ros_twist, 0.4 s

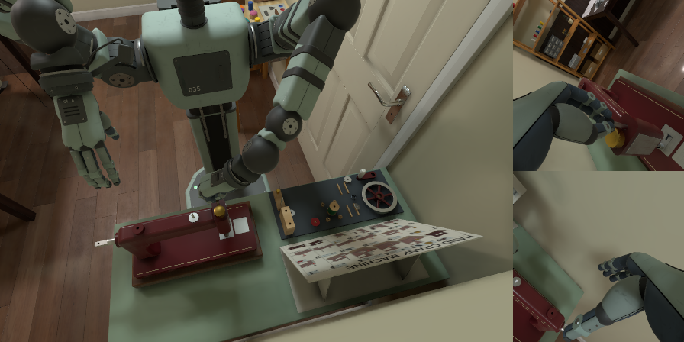R 438 -186 478, 0 0 -100, 100 0 0, 81, tips 13 -10 103, 18 89 104, 3 90 105, -11 90 102. L 450 -33 277, 3 -5 -100, 18 98 -4, 3, tips 13 -31 104, 20 -46 105, 5 -48 105, -9 -37 47. Base. Camera 750 -7 849, -52 13 -85, 24 97 0

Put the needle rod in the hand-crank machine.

right_twist: {linear: {x: 0.000, y: 0.000, z: 0.000}, angular: {x: 0.00, y: 0.00, z: 0.00}}
right_gripper: {position: 0.081}
right_thumb: {thumb_x: 0.000, thumb_y: 0.000, thumb_z: 0.000}
right_index: {index_x: 0.000, index_y: 0.000, index_z: 0.000}
right_middle: {middle_x: 0.000, middle_y: 0.000, middle_z: 0.000}
right_ring: {ring_x: 0.000, ring_y: 0.000, ring_z: 0.000}
left_twist: {linear: {x: 0.000, y: 0.002, z: -0.031}, angular: {x: 0.00, y: 0.00, z: 0.00}}
left_gripper: {position: 0.000}
left_thumb: {thumb_x: 0.000, thumb_y: 0.000, thumb_z: 0.000}
left_index: {index_x: 0.000, index_y: 0.000, index_z: 0.000}
left_middle: {middle_x: 0.000, middle_y: 0.000, middle_z: 0.000}
left_ring: {ring_x: 0.000, ring_y: 0.000, ring_z: 0.000}
cmd_vel: {linear: {x: 0.000, y: 0.000}, angular: {z: 0.000}}
